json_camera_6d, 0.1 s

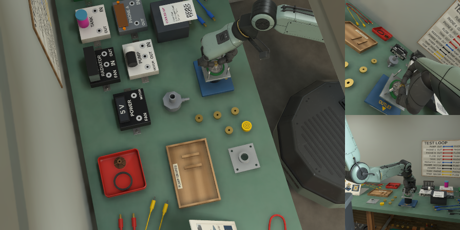R 135 -164 1660, -1 33 94, -98 17 -7, 1, tips 22 41 128, 25 69 130, 8 53 78, -13 51 69. Base. Camera 1591, 1 -35 -94
{"arm": {"position": [0.135, -0.164, 1.660], "rotation": [0.187, 0.927, -0.326, -0.982, 0.172, -0.073], "gripper": 0.001, "thumb": [0.022, 0.041, 0.128], "index": [0.025, 0.069, 0.130], "middle": [0.008, 0.053, 0.078], "ring": [-0.013, 0.051, 0.069]}, "base": [0.000, 0.000, 0.000]}

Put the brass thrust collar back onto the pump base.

{"arm": {"position": [0.135, -0.162, 1.663], "rotation": [0.186, 0.927, -0.326, -0.982, 0.172, -0.074], "gripper": 0.000, "thumb": [0.023, 0.044, 0.127], "index": [0.025, 0.066, 0.129], "middle": [0.008, 0.053, 0.078], "ring": [-0.013, 0.051, 0.069]}, "base": [0.000, 0.000, 0.000]}
